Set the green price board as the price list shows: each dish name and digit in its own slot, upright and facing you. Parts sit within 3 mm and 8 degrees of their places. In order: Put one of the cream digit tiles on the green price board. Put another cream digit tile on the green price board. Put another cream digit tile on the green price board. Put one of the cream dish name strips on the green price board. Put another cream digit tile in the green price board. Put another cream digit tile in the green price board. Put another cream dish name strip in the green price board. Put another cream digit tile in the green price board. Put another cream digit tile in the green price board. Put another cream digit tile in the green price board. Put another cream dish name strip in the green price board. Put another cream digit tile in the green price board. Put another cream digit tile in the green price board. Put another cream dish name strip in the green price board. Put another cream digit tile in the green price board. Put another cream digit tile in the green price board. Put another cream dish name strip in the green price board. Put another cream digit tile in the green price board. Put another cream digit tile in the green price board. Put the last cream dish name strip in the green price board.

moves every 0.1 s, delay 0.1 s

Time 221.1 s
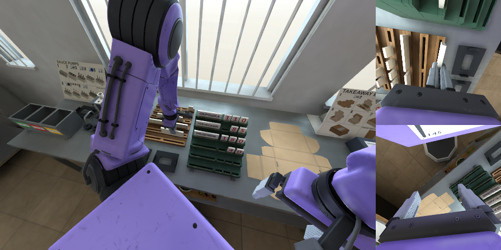C552 R546583255500600500427500568094e607538199 L476644351501600501476501403007e481517309 E543551

L515432493499535500500
L519444491499544500500
L523463491499551500500e489491468
L524478491499554500500e506499476
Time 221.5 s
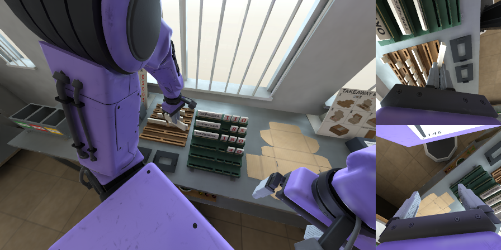C552 R546583255500600500427500568094e607538199 L482617348500600500433500425007e477507287 E543551

L526492490499555500500e514503483
L526499490500555500500e512503489
L525503489500554500500e508502493
L524504489500554500500e506502495
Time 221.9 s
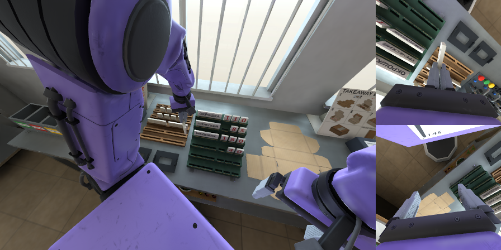C552 R546583255500600500427500568094e607538199 L491613345500600500401500487007e479508279 E543551

L524504489500554500500e504502497
L524504490500554500500e502501499
L525504490499554499500e499500502
L525505490499554499500e495499507
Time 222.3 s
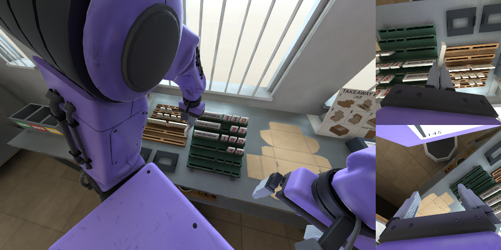C552 R546583255500600500427500568094e607538199 L501615341499600500416499554007e482508278 E543551

L524508489499554500500
L524511490500554500500
L524519490500553500500
L523527491500550499500
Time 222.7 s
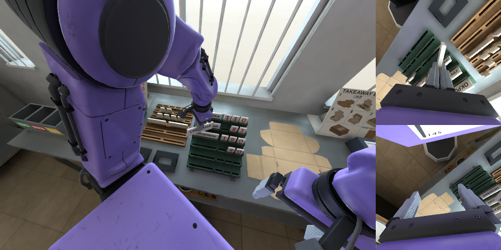C552 R546583255500600500427500568094e607538199 L510618337499600500471500596007e480508282 E543551

L518538492500540499500
L512544494500528499500
L506543497500514499500
L502537499
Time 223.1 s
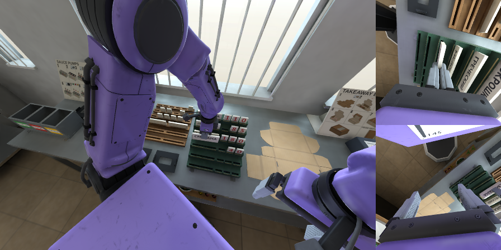C552 R546583255500600500427500568094e607538199 L516633334499600500519501598007e482511293 E543551

L500526500
L499516500501500500500e512508506
L499508499
hold
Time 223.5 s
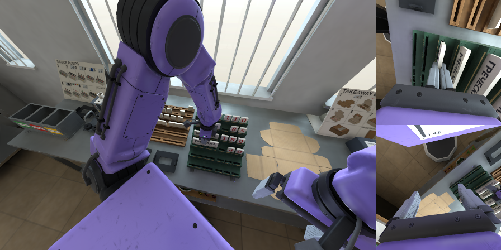C552 R546583255500600500427500568094e607538198 L517642334500600500521500598007e488516300 E543551

hold
hold
L500500501
hold
hold
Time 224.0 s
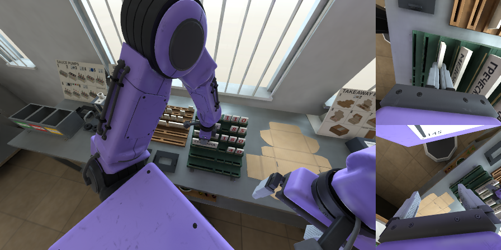C552 R546583255500600500427500568094e607538199 L517643334500600500521500598007e489516300 E543551

hold
L500501500
L500503500
L500505501
L500506501
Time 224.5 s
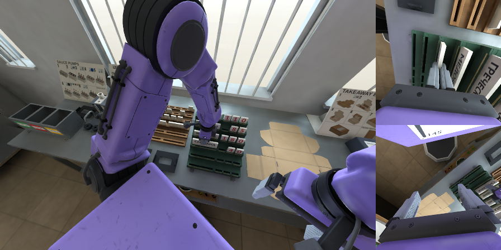C552 R546583255500600500427500568094e607538199 L517644334500600500521500598007e489517301 E543551

L499506500
L499506500
L500505500
L500506500
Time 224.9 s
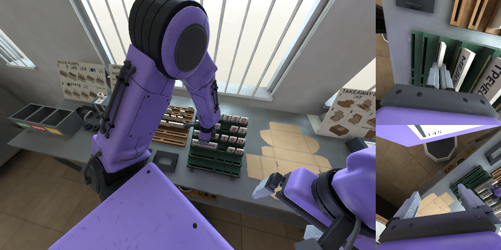C552 R546583255500600500427500568094e607538199 L516646334500600500521500598007e490518302 E543551

L500506500
L500506500
L500505500
hold
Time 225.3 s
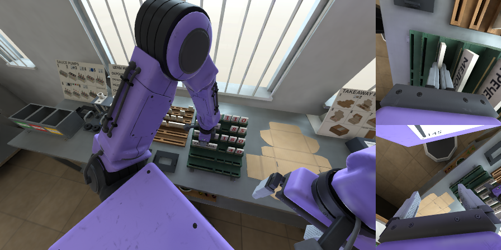C552 R546583255500600500427500568094e607538199 L516648334500600500521500598007e491519303 E543551

L500500500
hold
hold
hold
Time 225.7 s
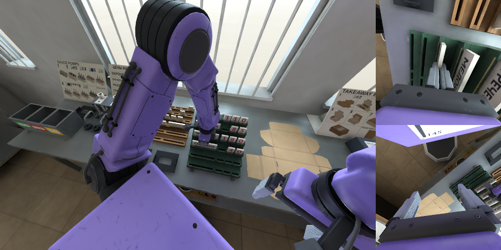C552 R546583255500600500427500568094e607538199 L516648334500600500521500598007e491519304 E543551

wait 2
L500500500500500500515
hold
L500499500
L500494500
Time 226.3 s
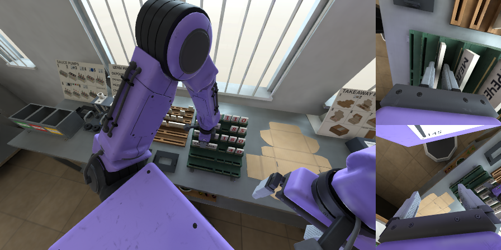C552 R546583255500600500427500568094e607538199 L516648334500600500521500598022e491519304 E543551

L500488500
L499475501500499500500
L498463502500497500500
L494452507500490500500
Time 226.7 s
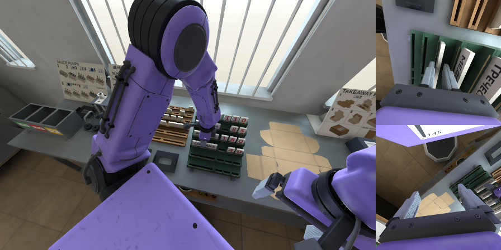C552 R546583255500600500427500568094e607538199 L516644334500600500521500598022e489517301 E543551

L488449513499482500500
L480459522499469500500
L473474531499458501500
L468491537500450501500e508503501
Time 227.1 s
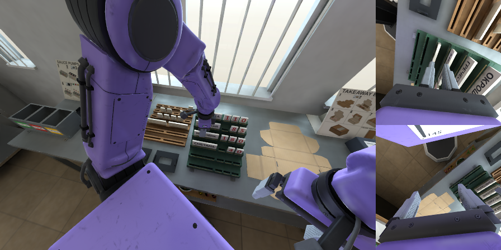C552 R546583255500600500427500568094e607538199 L512627339501600500499500600022e480510293 E543551

L467503539500447501500e515509511
L469510540500446500500e517513519
L471513541500447500500
L474513542501447501500
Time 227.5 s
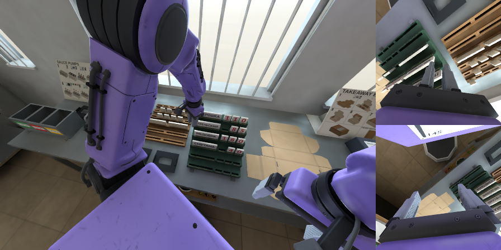C552 R546583255500600500427500568094e607538199 L501626353500600499437501578022e484512296 E543551

L476513543501447501500
L480513545501446501500
L483513546501446500500
L486514547501446500500
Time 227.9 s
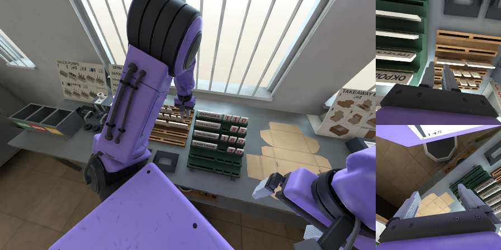C552 R546583255500600500427500568094e607538199 L491631369500600499402500520022e489519307 E543551

L489514548501447500500
L493514550501447501500e510537532
L496514551501447501500e507540532
L498516550501447500500e503542532
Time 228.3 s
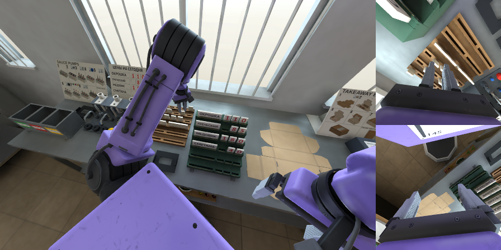C552 R546583255500600500427500568094e607538199 L487635387500600499412500452022e492531319 E543551

L498520548501449500500
L499526542501456500500
L499531534501465500500
L499534522501477500500
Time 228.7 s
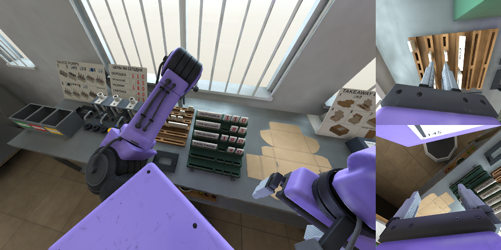C552 R546583255500600500427500568094e607538199 L486642404499600499459499409022e492547331 E543551

L500533512501487499500
L501526504
L501517501
L501508500
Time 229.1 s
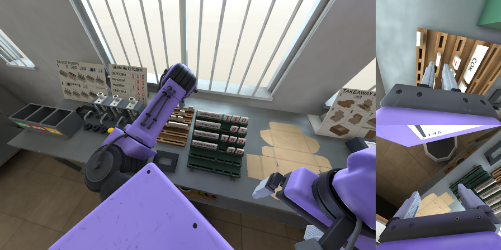C552 R546583255500600500427500568094e607538198 L486654410500600499480499402022e489559337 E543551

L500504500
hold
hold
hold
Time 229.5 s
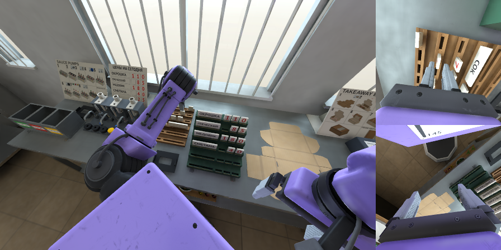C552 R546583255500600500427500568094e607538199 L486656410500600500480500402022e489560338 E543551

hold
Le492494503
Le484490506
L500500500e478487507
Le476489507
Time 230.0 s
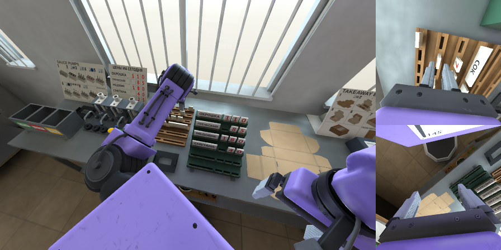C552 R546583255500600500427500568094e607538199 L486656410500600500480500402022e486558339 E543551

Le476491507
Le475493507
Le477495506
hold
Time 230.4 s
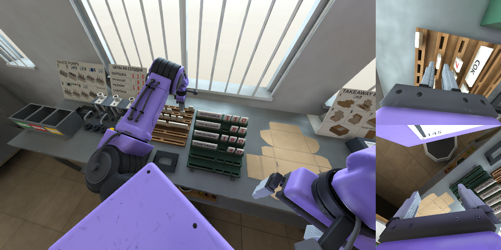C552 R546583255500600500427500568094e607538199 L486657410500600500480500402022e478555341 E543551

hold
hold
hold
L500505500
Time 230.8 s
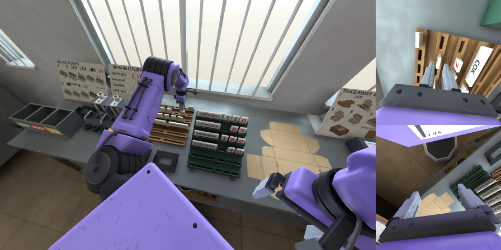C552 R546583255500600500427500568094e607538199 L486656410500600500480500402022e474554342 E543551

L500511500
L500519500
L501522500
L500520499
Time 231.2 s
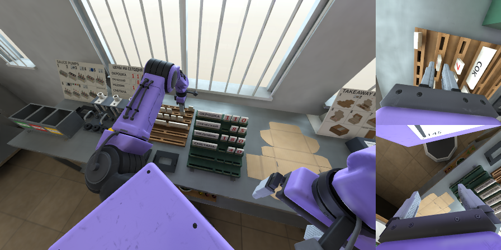C552 R546583255500600500427500568094e607538199 L486660411500600500480500402022e474557343 E543551

L500514500
L500507500
hold
hold
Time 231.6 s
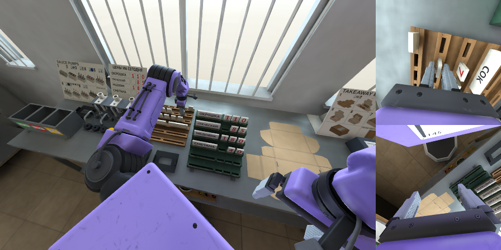C552 R546583255500600500427500568094e607538199 L486666410500600500480500402022e475561344 E543551

L500500499500500500478
hold
hold
hold
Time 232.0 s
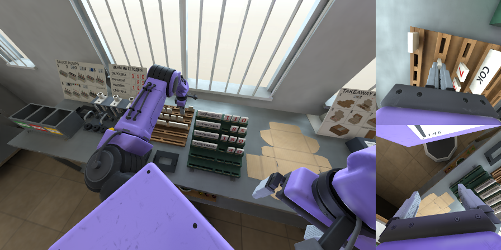C552 R546583255500600500427500568094e607538199 L486666410500600500480500402007e475561344 E543551

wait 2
L500494500
L500486500
L500473500
L500460499500501501500
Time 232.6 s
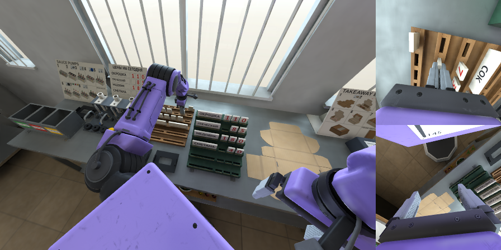C552 R546583255500600500427500568094e607538199 L486665410500600500480500402007e475559343 E543551

L501444496500503501500
L502433491500506500500e491451482
L503428482500511500500e488445476
L504429472499518500500
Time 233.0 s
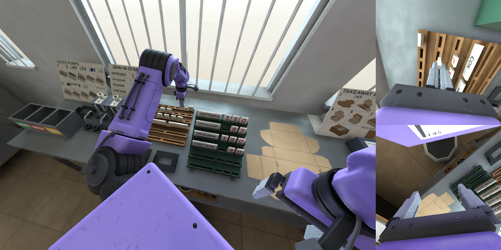C552 R546583255500600500427500568094e607538198 L486645409500600501476501403007e473546339 E543551

L506438457499528501500
L509451444499537501500
L511470432499545501500
L513486425498549501500
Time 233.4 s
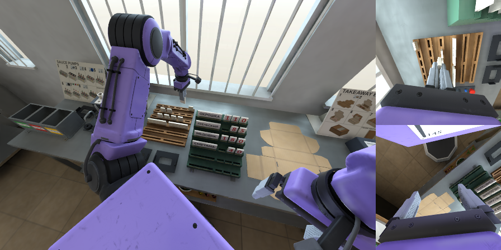C552 R546583255500600500427500568094e607538199 L489622395500600501447501415007e468524325 E543551

L517497423498552500500e476472465
L521502425498553500500e477480471
L527503430499554500500e481486478
L532503434499554500500e488491484
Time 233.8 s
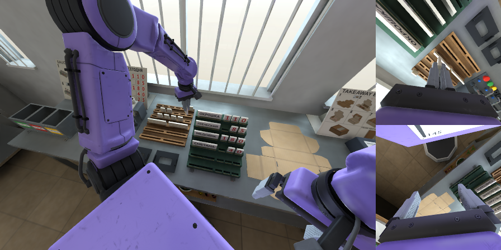C552 R546583255500600500427500568094e607538199 L495619368500600501406500465007e460512311 E543551

L539503438499554500500e494496492
L544504441499554500500e501500499
L550504446499554500500e509504506
L555504450499554500500e518507512
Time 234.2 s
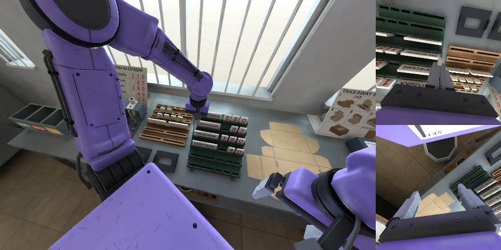C552 R546583255500600500427500568094e607538199 L508620345500600501405499532007e458510306 E543551

L562503455499554500500
L567504459499554499500
L569508463499553499500
L569514466499551499500
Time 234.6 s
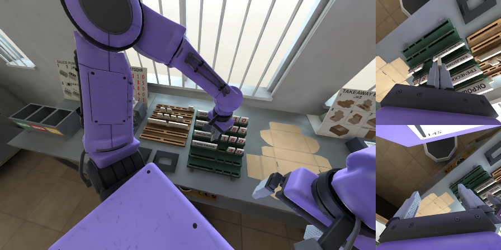C552 R546583255500600500427500568094e607538199 L527621329499600501441499581007e468514311 E543551

L562525470499545499500
L553536474499538499500
L538545481499527498500e542536511
L525548487499518498500e534533508
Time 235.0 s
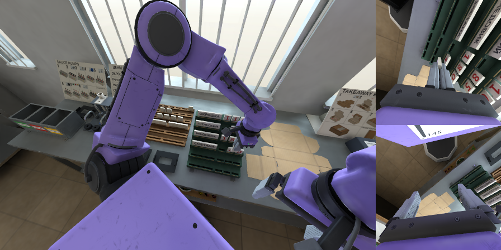C552 R546583255500600500427500568094e607538199 L553630317498600500504500600007e486524316 E543551

L513544493500509498500e525527506
L506537496500504499500
L502526499
L500517499
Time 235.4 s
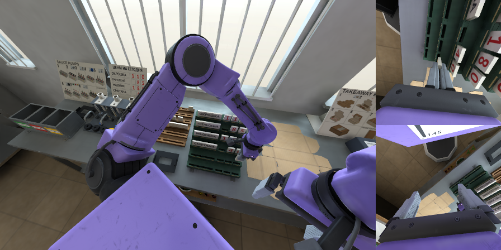C552 R546583255500600500427500568094e607538199 L560646313499600500520500598007e497535318 E543551

L500508500
hold
hold
hold
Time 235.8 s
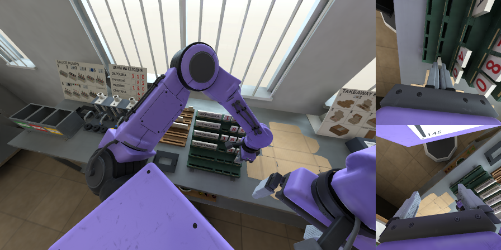C552 R546583255500600500427500568094e607538199 L560650313500600500521500598007e499538319 E543551

hold
L500502499
L501504499
L501506499
L500506500
L500506500
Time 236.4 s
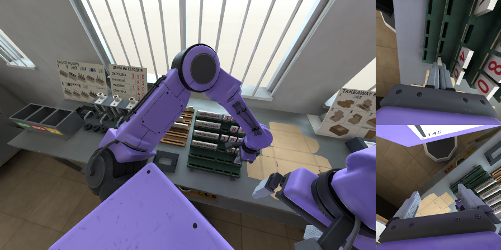C552 R546583255500600500427500568094e607538199 L560652313500600500521500598007e500538319 E543551

L500506500
L500506500
L499506500
L499506500
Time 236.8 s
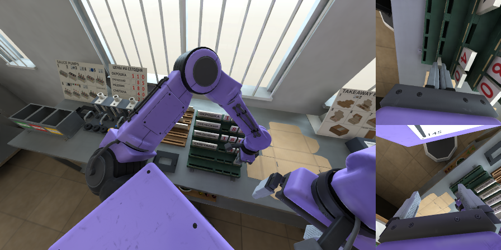C552 R546583255500600500427500568094e607538199 L560654313500600500521500598007e501540318 E543551

L500507500
L500505500
L500503500
hold
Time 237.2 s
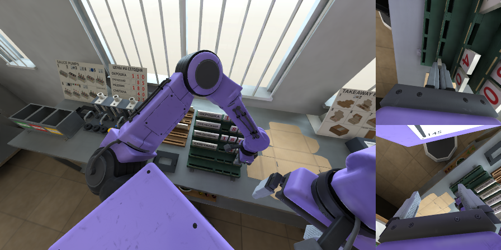C552 R546583255500600500427500568094e607538199 L560656313500600500521500598007e502541319 E543551

hold
L500501500500500500515
hold
hold
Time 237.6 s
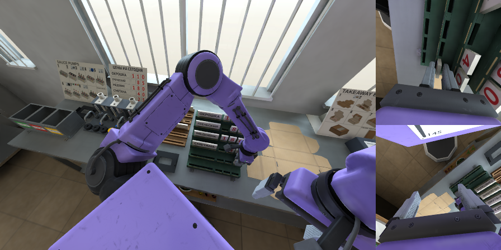C552 R546583255500600500427500568094e607538199 L560657313500600500521500598022e502541319 E543551

hold
L500497499
L500491499
L498482500500499500500
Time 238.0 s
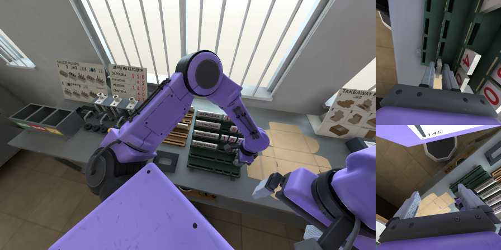C552 R546583255500600500427500568094e607538199 L560656313500600500521500598022e502541318 E543551

L494472502500497500500
L481468504500491500500
L465471506500482500500
L447479509500473500500e462465495
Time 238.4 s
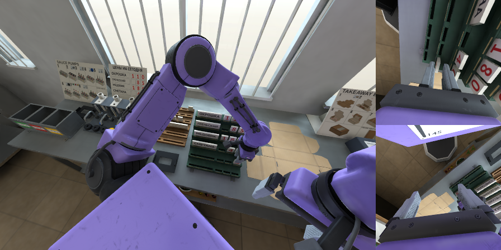C552 R546583255500600500427500568094e607538199 L557648313500600500516500599022e497534318 E543551

L433487512500465501500e459466493
L424495514500461501500
L421500514500459501500
L421503515500459501500
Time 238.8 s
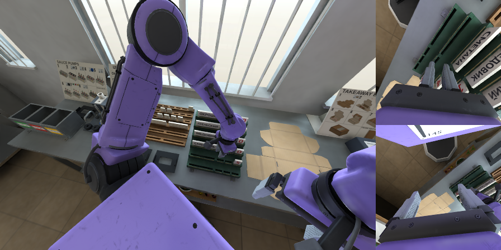C552 R546583255500600500427500568094e607538199 L531642318501600500470500595022e482521315 E543551

L421503516500458501500
L423504521500456501500
L425504527500454501500
L429504537500452501500
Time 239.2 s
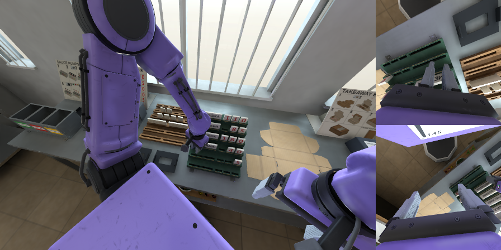C552 R546583255500600500427500568094e607538199 L502643325500600500424500565022e470513310 E543551

L434504546500451501500
L442504555500450501500e472507516
L450505563500450501500e478512521
L459505569501451501500e486516524
